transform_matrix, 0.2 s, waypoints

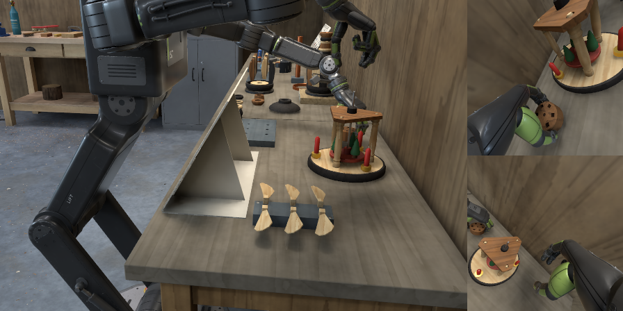R 523 5 320, 0 1 -100, 97 23 0, 45, tips 15 17 124, 24 77 126, 6 77 125, -10 40 66, -22 40 59. L 587 316 48, 0 0 -100, -76 65 0, 54, tips 15 -10 124, 24 -79 125, 7 -79 125, -10 -40 60, -21 -40 54. Base. Camera 362 -1007 464, -11 93 -36, 99 12 1
right matrix: -0.226 0.974 0.004 0.523 0.974 0.226 0.005 0.005 0.004 0.005 -1.000 0.320; gripper: 0.045; thumb: 0.015 0.017 0.124; index: 0.024 0.077 0.126; middle: 0.006 0.077 0.125; ring: -0.010 0.040 0.066; little: -0.022 0.040 0.059
left matrix: -0.653 -0.757 -0.001 0.587 -0.757 0.653 0.000 0.316 0.001 0.001 -1.000 0.048; gripper: 0.054; thumb: 0.015 -0.010 0.124; index: 0.024 -0.079 0.125; middle: 0.007 -0.079 0.125; ring: -0.010 -0.040 0.060; little: -0.021 -0.040 0.054
base: 0.000 0.000 0.000

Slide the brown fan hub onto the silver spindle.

right middle: 0.006 0.076 0.125; ring: -0.010 0.041 0.066; little: -0.021 0.040 0.059
left matrix: -0.652 -0.758 -0.002 0.587 -0.758 0.652 -0.001 0.316 0.002 0.001 -1.000 0.054; gripper: 0.039; thumb: 0.016 -0.018 0.125; index: 0.024 -0.075 0.125; middle: 0.007 -0.076 0.125; ring: -0.010 -0.041 0.059; little: -0.021 -0.040 0.053
